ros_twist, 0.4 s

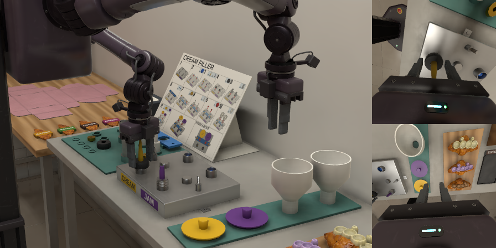R 475 -361 1145, 0 0 -100, 1 -100 0, 28. L 332 79 934, 0 0 -100, 97 26 0, 56. Base. Camera -366 -1400 1613, 47 82 -33, 87 -50 -1

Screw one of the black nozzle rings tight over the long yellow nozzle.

right_twist: {linear: {x: 0.000, y: 0.000, z: 0.000}, angular: {x: 0.00, y: 0.00, z: 0.00}}
right_gripper: {position: 0.028}
left_twist: {linear: {x: 0.000, y: -0.001, z: -0.001}, angular: {x: 0.00, y: 0.00, z: 0.31}}
left_gripper: {position: 0.044}
cmd_vel: {linear: {x: 0.000, y: 0.000}, angular: {z: 0.000}}
